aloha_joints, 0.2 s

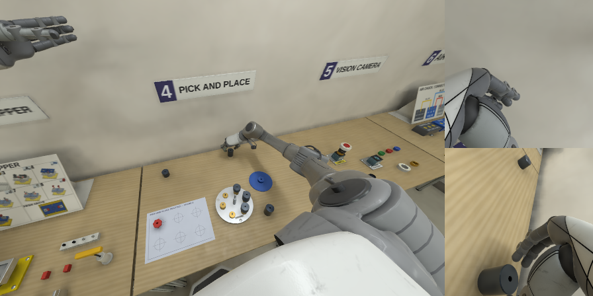R joints 29 47 -27 50 -82 50 78, 695 -425 61, 34 -14 -93, 38 93 0, 47, tips 14 20 134, 26 83 135, 7 84 135, -11 44 71. L joints 58 47 -20 109 76 -37 99, 695 76 713, -6 -99 9, -100 7 1, 104, tips 9 10 133, 25 -112 135, 7 -113 135, -11 -113 131. Torso joints 899. Camera 128 -41 760, 61 -35 -71, -49 -87 0
[1.008, 0.821, -0.344, 1.908, 1.329, -0.647, 1.731, 1.00, 0.009, 0.010, 0.133, 0.025, -0.112, 0.135, 0.007, -0.113, 0.135, -0.011, -0.113, 0.131, 0.504, 0.815, -0.469, 0.880, -1.438, 0.866, 1.366, 0.46, 0.014, 0.020, 0.134, 0.026, 0.083, 0.135, 0.007, 0.084, 0.135, -0.011, 0.044, 0.071, 0.899]

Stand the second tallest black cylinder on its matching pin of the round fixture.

[1.007, 0.821, -0.344, 1.908, 1.328, -0.647, 1.731, 1.00, 0.009, 0.010, 0.133, 0.025, -0.112, 0.135, 0.007, -0.113, 0.135, -0.011, -0.113, 0.131, 0.503, 0.785, -0.467, 0.832, -1.427, 0.853, 1.316, 0.48, 0.013, 0.018, 0.134, 0.026, 0.084, 0.135, 0.007, 0.083, 0.135, -0.011, 0.044, 0.072, 0.899]
